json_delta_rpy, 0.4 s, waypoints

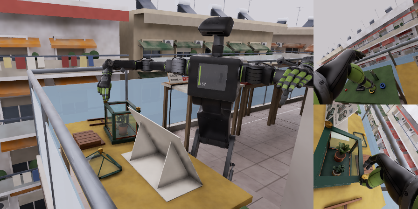R 269 -613 227, 0 0 -100, 92 40 0, 38, tips 15 20 125, 23 73 125, 6 73 125, -10 40 66, -22 39 59. L 533 330 442, 54 -31 -78, -78 16 -60, 96, tips 15 12 123, 21 -106 124, 4 -106 125, -13 -107 122, -28 -104 102. Base. Camera 1352 274 609, -86 -42 -29, -45 89 3

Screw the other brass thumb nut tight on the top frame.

{"right": {"position": {"x": -1.1, "y": -17.8, "z": -6.5}, "grip": 0.40, "thumb": {"thumb_x": -0.2, "thumb_y": -0.8, "thumb_z": -0.3}, "index": {"index_x": 0.1, "index_y": 0.8, "index_z": 0.0}, "middle": {"middle_x": -0.1, "middle_y": 0.4, "middle_z": -0.4}, "ring": {"ring_x": -0.1, "ring_y": 0.3, "ring_z": -0.1}, "little": {"little_x": 0.5, "little_y": 0.3, "little_z": 0.1}}, "left": {"position": {"x": 0.1, "y": -0.3, "z": 0.0}, "index": {"index_x": 0.0, "index_y": 0.1, "index_z": 0.0}, "middle": {"middle_x": 0.0, "middle_y": 0.1, "middle_z": 0.0}}, "base": {"forward": -0.1, "left": -0.1, "turn_left": 0.0}}
